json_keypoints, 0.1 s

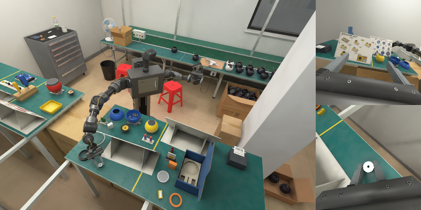R 754 -587 31, 65 17 -74, 25 -97 0, 29. L 367 379 296, 69 -72 -7, -72 -69 -2, 110. Base. Camera 1381 -461 1140, -66 31 -68, 38 92 5
{"right": {"points": [676.5, -607.9, 120.1, 747.8, -563.9, 30.8, 760.1, -610.9, 30.7]}, "left": {"points": [284.5, 465.4, 304.7, 320.5, 334.1, 295.1, 414.4, 424.1, 297.2]}, "base": [0.0, 0.0, 0.000]}

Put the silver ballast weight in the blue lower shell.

{"right": {"points": [668.4, -608.6, 154.6, 742.7, -578.5, 64.7, 747.6, -597.8, 64.5]}, "left": {"points": [283.8, 466.0, 304.7, 319.9, 334.7, 295.2, 413.7, 424.6, 297.3]}}
